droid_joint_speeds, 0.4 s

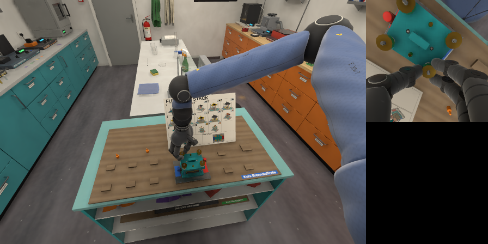R joints 102 24 -111 121 -71 0 58, 602 -35 129, 1 0 -100, -60 80 -1, 11, tips 0 -18 176, 15 16 178, -15 15 178. Torso joints 771. Base. Head -4 42. Camera 141 -9 753, 74 -5 -67, -6 -100 0

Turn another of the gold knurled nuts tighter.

[0.01, 0.00, -0.02, 0.00, 0.02, 0.01, 1.64, 1.00, 0.000, 0.000, 0.000, 0.000, 0.000, 0.000, 0.000, 0.000, 0.000, 0.005, 0.000, 0.000, 0.000, 0.00, 0.00]
